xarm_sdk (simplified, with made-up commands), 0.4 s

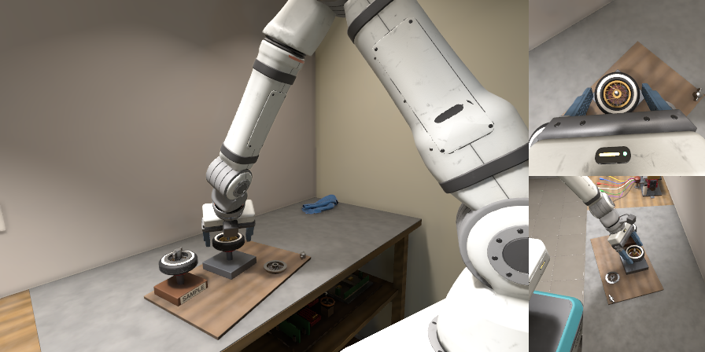R 552 195 82, 58 -15 -80, -25 -97 0, 90. Camera -98 412 362, 88 -44 -18, -45 -89 -4
arm.set_servo_cartesian([551.9, 194.6, 81.7, 179.9, -36.6, -14.2])
arm.set_gripper_position(694)

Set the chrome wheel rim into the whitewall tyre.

arm.set_servo_cartesian([550.5, 193.0, 96.3, 179.9, -36.6, -14.2])
arm.set_gripper_position(728)
